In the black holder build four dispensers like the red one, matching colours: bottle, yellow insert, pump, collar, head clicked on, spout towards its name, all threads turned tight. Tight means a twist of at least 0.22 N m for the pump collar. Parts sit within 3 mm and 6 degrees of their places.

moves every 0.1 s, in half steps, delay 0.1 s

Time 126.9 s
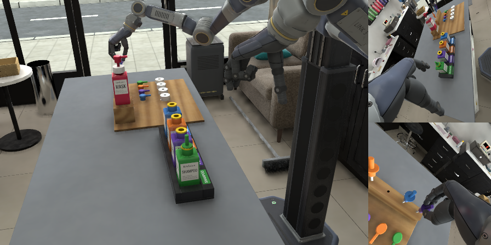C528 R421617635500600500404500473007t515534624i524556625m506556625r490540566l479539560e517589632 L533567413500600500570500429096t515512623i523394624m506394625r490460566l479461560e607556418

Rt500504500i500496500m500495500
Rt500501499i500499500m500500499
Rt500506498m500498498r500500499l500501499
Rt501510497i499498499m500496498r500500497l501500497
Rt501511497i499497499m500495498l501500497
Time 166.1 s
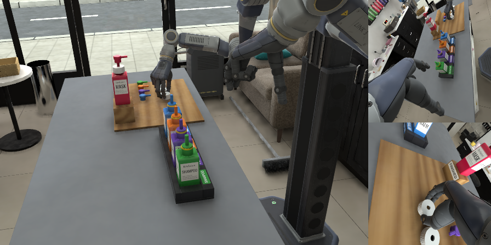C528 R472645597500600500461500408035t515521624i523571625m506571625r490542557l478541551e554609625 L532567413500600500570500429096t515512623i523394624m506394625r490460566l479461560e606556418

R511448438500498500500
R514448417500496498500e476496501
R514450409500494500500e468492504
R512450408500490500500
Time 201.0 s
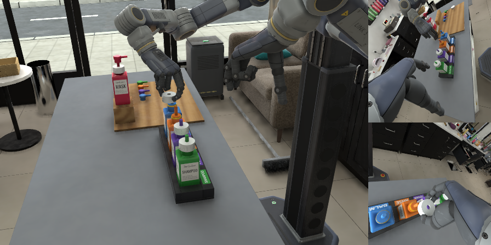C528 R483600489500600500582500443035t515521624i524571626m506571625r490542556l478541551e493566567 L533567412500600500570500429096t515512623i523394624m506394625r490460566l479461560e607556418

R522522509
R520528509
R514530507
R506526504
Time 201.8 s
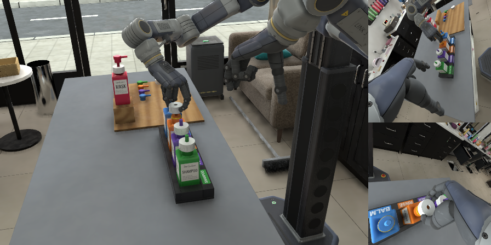C528 R488610490501600500582499443035t515521624i524571626m506571625r490542556l478541551e495573570 L533567412500600500570500429096t515512623i523394624m506394625r490460566l479461560e607556418

R502514504
R502516502500500500500
R502514502
R502510502
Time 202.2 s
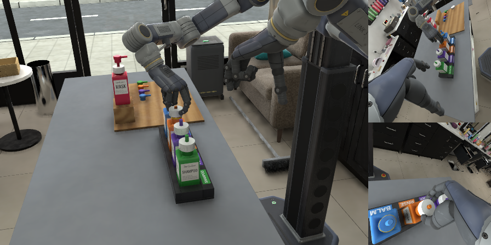C528 R488613490501600501582499443035t515521624i524571626m506571625r490542556l478541551e496574570 L533567412500600500570500429096t515512623i523394624m506394625r490460566l479461560e607556418

R502508504
R502506504
R502504504
hold
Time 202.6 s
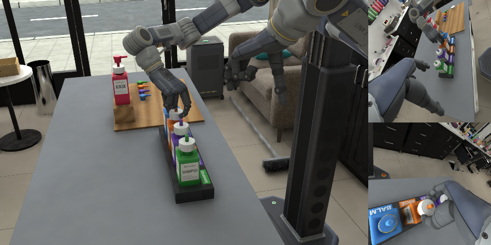C528 R488615490501600501582499443035t515521624i524571626m506572625r490542556l478541551e496575570 L533567412500600500570500429096t515512623i523394624m506394625r490460566l479461560e607556418

hold
R500502502500516500500t502514497i499492498m500493498r500501500l500501500
R500502502502536500500t502516497i499491498m500492498e498516532
R502502504502556500500
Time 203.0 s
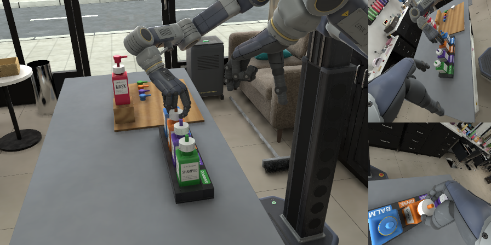C528 R488615490501600501577499436034t515521624i524570625m507571625r490542556l478542551e497576571 L533567412500600500570500429096t515512623i523394624m506394625r490460566l479461560e607556418

R502502504500574500500
R500502504500588502500i498491498
R502502504502594502500
R502502502502598500500
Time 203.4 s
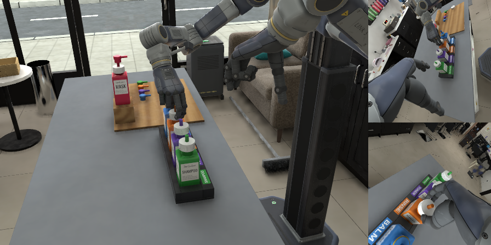C528 R488615490501600501531501405034t515521624i524570625m507571625r490543556l478542551e498584583 L533567412500600500570500429096t515512623i523394624m506394625r490460566l479461560e607556418

R502502502500600500500
R502502502500600502500
R502502502502598502500e517516481
R502502502502598500500
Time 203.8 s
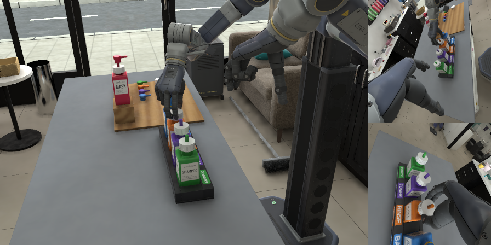C528 R488615490501600501459501409034t515521624i524570625m507571625r490543556l478542551e504592587 L533567412500600500570500429096t515512623i523394624m506394625r490460566l479461560e606556418

R502502502502600502500
R502502504502600502500e511498430
R502502504502598502500
R502502502502598500500
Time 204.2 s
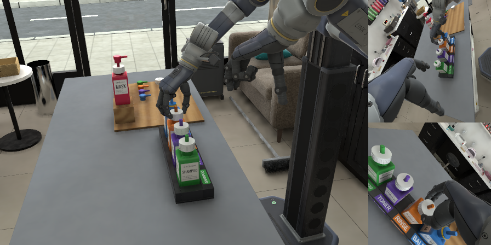C528 R488615490501600501409502459034t515521624i524570625m507571625r490543556l478542551e506593577 L533567412500600500570500429096t515512623i523394624m506394625r490460566l479461560e607556418

R502502502502592500500
R502500504502560502500e511482446
hold
hold
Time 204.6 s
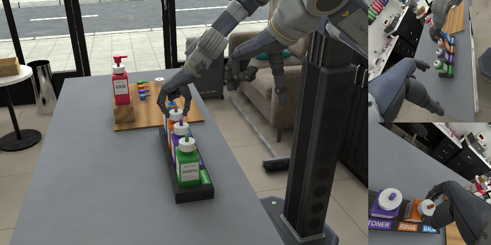C528 R488615490501600501401501511034t515521624i524570625m507571625r490543556l478542551e510590562 L533567412500600500570500429096t515512623i523394624m506394625r490460566l479461560e606556418

hold
R502500502500496500500t501508499i500496499m500496499
R502502502500486500500t499500500i500499500m500499500
R502500502500470500500t500499500i500501500m500502500
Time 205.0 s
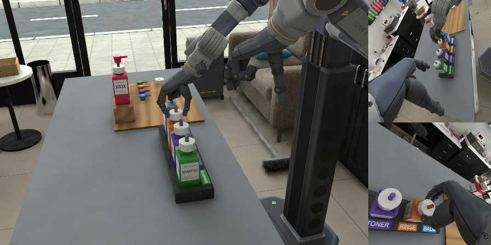C528 R488615490501600501401501510035t516521624i524570625m507571625r490543556l478542551e510589562 L533567413500600500570500429096t515512623i523394624m506394625r490460566l479461560e606556418

R502500502500452498500t499498500i500503500m500503500
R502500504498428498500t500497500i500504500m500504500
R502498504498410498500t499493500i500509500m500508500r500499502l500499501e482512577
R502496504498402500500t500490500i500511500m500510500r500499504l500500503
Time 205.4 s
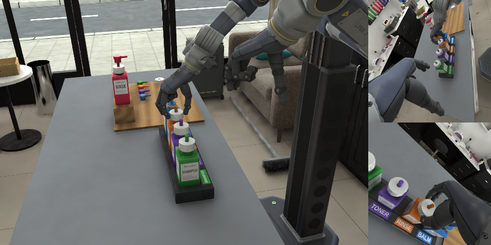C528 R488616490502600501406502466042t515517624i524574625m507575625r490542556l478542551e508592570 L533567412500600500570500429096t515512623i523394624m506394625r490460566l479461560e607556418

R502496502498400500500t500493500m500508500l500499504
R502496502496400498500r500499506l501497504e483490557
R500496502496400498500l501498505
R500496502498400498500r500499505
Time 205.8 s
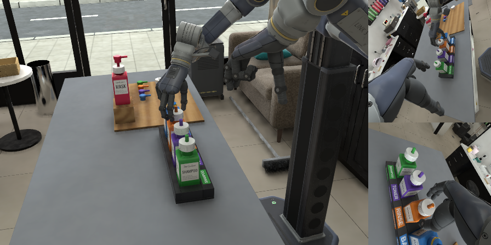C528 R488615491502600502454502411060t515509624i524584625m507584625r490541562l478539556e504592585 L533567412500600500570500429096t515512623i523394624m506394625r490460566l479461560e607556418

R500494502498402498500r500500502
R500494502496402498500r500500502l500500501
R500496502496400498500r500500501
R502496502496400500500
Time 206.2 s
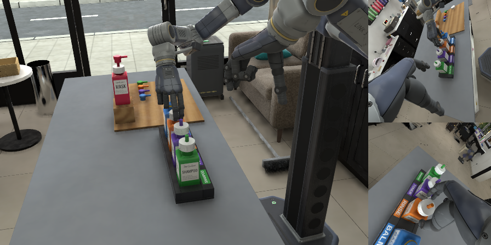C528 R488615491502600502526501404060t515509624i524584625m507585625r490540566l478539559e499586586 L532567412500600500570500429096t515512623i523394624m506394625r490460566l479461560e607556418

R502492500496406500500
R502484502498440500500
R502472504
R499458516500498500500
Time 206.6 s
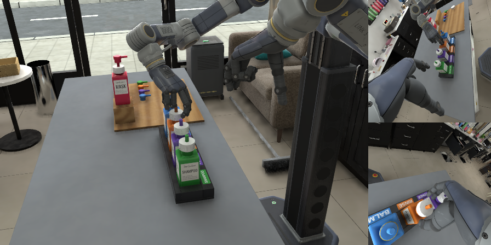C528 R488613490501600501573500431060t515509624i524584625m507585625r490540566l478539559e496577574 L532567412500600500570500429096t515512623i523394624m506394625r490460566l479461560e607556418

R497448532e487480519
R493456562500504500500e488494547
R488472588500506500500e495510572
R485482601500510500500
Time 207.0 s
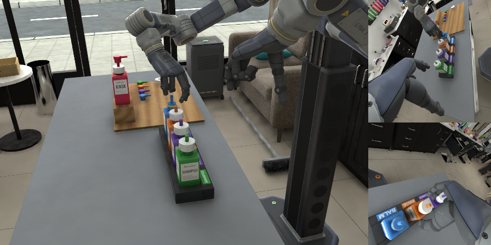C528 R487603500501600501572500430060t515509624i524584625m507585625r490540566l478539559e494574580 L533567412500600500570500429096t515512623i523394624m506394625r490460566l479461560e607556418

R485488605500514500500
R485496605500518500500
R485504603502520500500e524526581
R485514601502522500500e532528580
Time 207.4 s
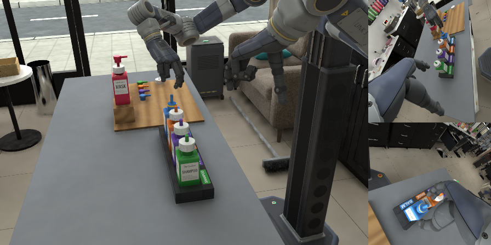C528 R483602522501600500563499422060t515509624i524584625m507585625r490540566l478539559e496581599 L533567412500600500570500429096t515512623i523394624m506394625r490460566l479461560e607556418

R487524600500524498500e545534574
R485528599500528500500e553536569
R485530599502530500500e557534563
R485530599502530500500e559532557
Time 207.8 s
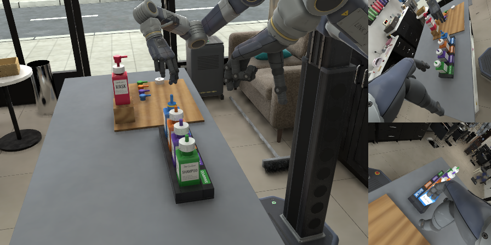C528 R479607544501600500546500411060t515509624i524584625m507585625r490540566l478539559e506588616 L533567412500600500570500429096t515512623i523394624m506394625r490460566l479461560e607556418

R485530599500530500500e564530549
R485530599500530500500e564528541
R487530600502532500500e564526535
R487530600502532500500e561522529
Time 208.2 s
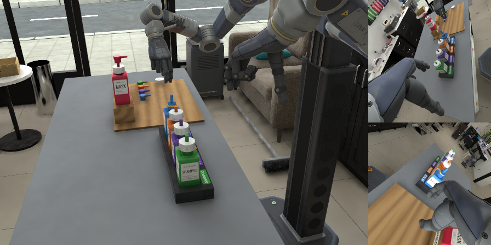C528 R476614565501600500524500403060t515509624i524584625m507585625r490540566l478539559e520595627 L533567412500600500570500429096t515512623i523394624m506394625r490460566l479461560e607556418

R485528597500532500500e557518523
R485528597500532502500e553516519
R485530599502532502500
R485530599502530500500
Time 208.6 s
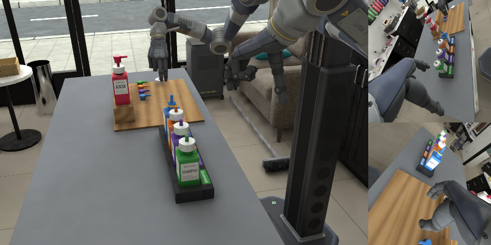C528 R473620586500600500500500400060t515509624i524584625m507585625r490540566l478539559e534600632 L533567413500600500570500429096t515512623i523394624m506394625r490460566l479461560e606556418

R485528599500528500500
R485530597500526500500
R485530597502526500500
R485528599502522500500e515490519
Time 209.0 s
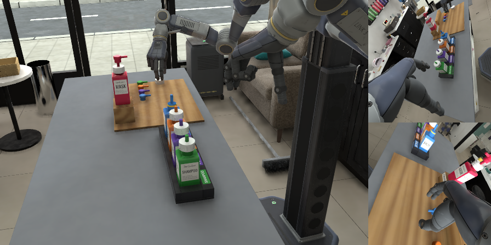C528 R469627608501600500479500402060t515509624i524584625m507585625r490540566l478539559e542601634 L533567413500600500570500429096t515512623i523394624m506394625r490460566l479461560e606556418

R485528599500520502500e509484522
R485530599500518502500e501482522
R486530595502514500500
R488524586502510500500
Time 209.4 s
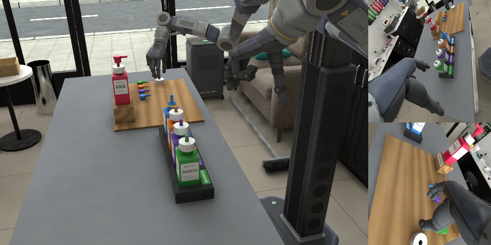C528 R466634630500600499464500407060t515509624i524584625m507585625r490540566l478539559e544599638 L533567413500600500570500429096t515512623i523394624m506394625r490460566l479461560e606556418

R491522572
R491520556500504502500
R494518542
R497516526502500500500
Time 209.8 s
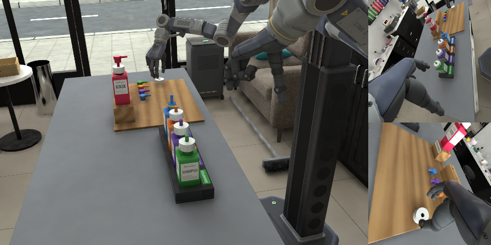C528 R463639644500600499460499408060t515509624i524584625m507585625r490540566l478539559e540594642 L532567413500600500570500429096t515512623i523394624m506394625r490460566l479461560e606556418

R499512514
R502506506
hold
hold
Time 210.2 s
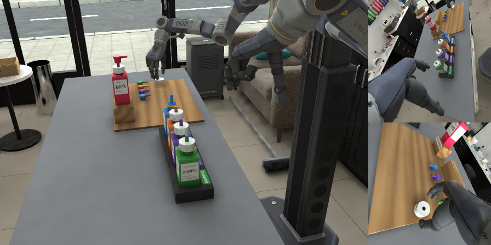C528 R463641647500600500461500408060t515509624i524584625m507585625r490540566l478539559e539593643 L532567413500600500570500429096t515512623i523394624m506394625r490460566l479461560e606556418

R502498500
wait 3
R500500498
hold
hold
R502498500
hold
R502506500t500508500i500491500m500492500
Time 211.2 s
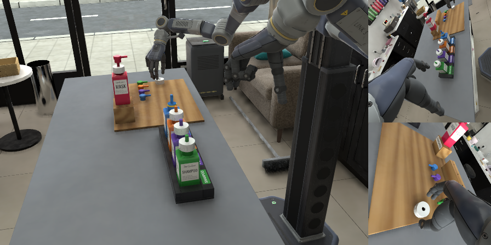C528 R463641647500600500461500408060t515509624i524584625m507585625r490540566l478539559e539593642 L532567413500600500570500429096t515512623i523394624m506394625r490460566l479461560e606556418

R504518500t500512500i500488500m500488500
R504524500t500511500i500488500m500488500
R502526500t500505500i500495500m500495500
R502522500t500503500i500497500m500496500
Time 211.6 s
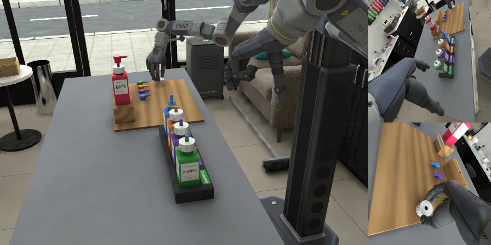C528 R463645647500600500461500408037t515520625i524572625m507572625r490540566l478539559e539594642 L532567413500600500570500429096t515512623i523394624m506394625r490460566l479461560e606556418

R502512500t500500499m500499500
Rt500505499i499497499m499497499r500500499l501500499
Rt500511498i499495499m499496499r500500497l501500497
Rt501513498i499494499m500495499
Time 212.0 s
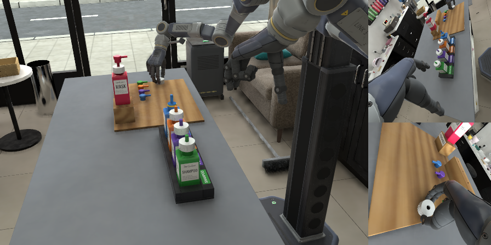C528 R463647647500600500461500408036t515520624i524571625m506571625r490540566l479539559e538594641 L533567413500600500570500429096t515512623i523394624m506394625r490460566l479461560e606556418

Rt501508499i500497500m500497499r500500497l501500497
Rt501508499i500496499m500496499r500500497
Rt501509499r500500497l501501498
Rt500508499r500500497l500500498
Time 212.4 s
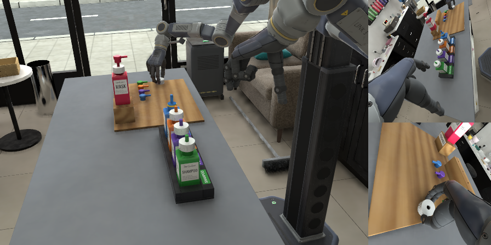C528 R463647647500600500461500408035t515520624i524571625m506571625r490540561l479539555e538594641 L532567413500600500570500429096t515512623i523394624m506394625r490460566l479461560e606556418

Rr500500497l500500498
Rl500500498
Rr500501498l500501498
hold
R502494500
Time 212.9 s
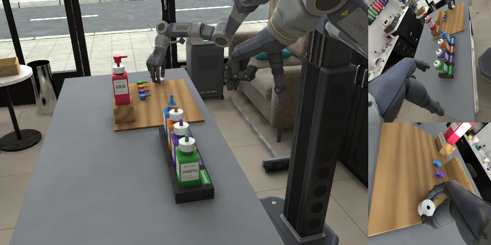C528 R463647647500600500461500408035t515520624i524571625m506571625r490540558l479540552e538594641 L533567413500600500570500429096t515512623i523394624m506394625r490460566l479461560e606556418

R502482498r499501499l500501499
R503468486
R506460466e516504501
R509460442500496500500r500501499l500501500
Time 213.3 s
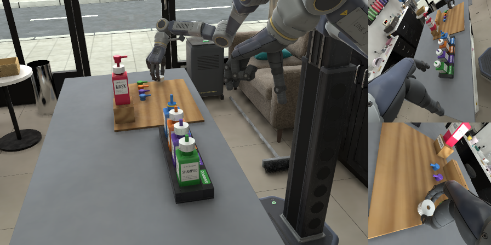C528 R463643644500600500461500408035t515520624i524571625m506571625r490541557l478541551e539594641 L532567413500600500570500429096t515512623i523394624m506394625r490460566l479461560e606556418

R512462416500490500500
R515466401498484500500
R515468399498478500500
R515468399500474500500e491508488
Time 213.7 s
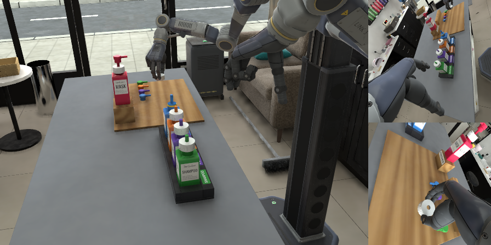C528 R465635626500600500469500405035t515520624i524571625m506571625r490542556l478542551e543598638 L533567413500600500570500429096t515512623i523394624m506394625r490460566l479461560e606556418

R515466399500470500500t501508499r500501499
R515468403498466500500
R512470404498464500500
R512470408498464500500
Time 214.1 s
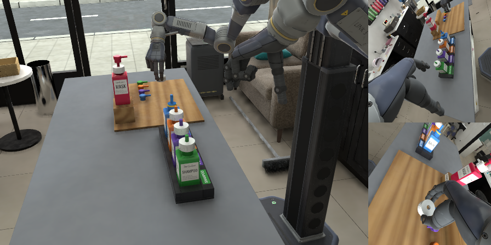C528 R468628604500600500493500400035t515520624i524571625m506571625r490543556l478542551e539600635 L533567413500600500570500429096t515512623i523394624m506394625r490460566l479461560e606556418

R512470410500464500500
R512472414500464500500e452482492
R514474419498464500500e448478490
R512474418498464500500
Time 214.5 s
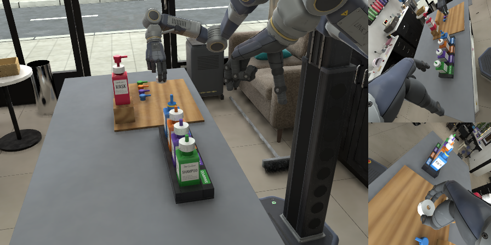C528 R470622584500600501520501402035t515520624i524571625m506571625r490543556l478542551e530597633 L532567412500600500570500429096t515512623i523394624m506394625r490460566l479461560e606556418

R512472418500464500500
R512472416500464500500
R512472414498464500500t501509498e435458477
R512472412498464500500e433452473
